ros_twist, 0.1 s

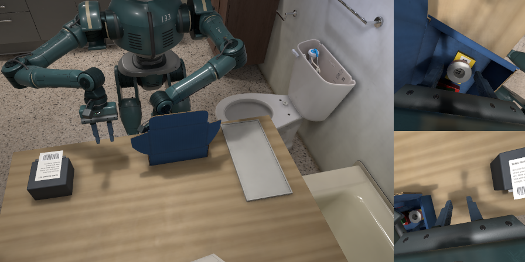R 486 -218 143, 35 0 -94, -2 -100 0, 34. L 458 -15 39, 0 1 -100, -97 -23 0, 72. Base. Camera 1167 -98 924, -63 19 -75, 24 97 4

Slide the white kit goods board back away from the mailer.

right_twist: {linear: {x: 0.000, y: 0.000, z: 0.000}, angular: {x: 0.00, y: 0.00, z: 0.00}}
right_gripper: {position: 0.034}
left_twist: {linear: {x: 0.000, y: 0.000, z: 0.000}, angular: {x: 0.00, y: 0.00, z: 0.00}}
left_gripper: {position: 0.078}
cmd_vel: {linear: {x: 0.000, y: 0.000}, angular: {z: 0.00}}
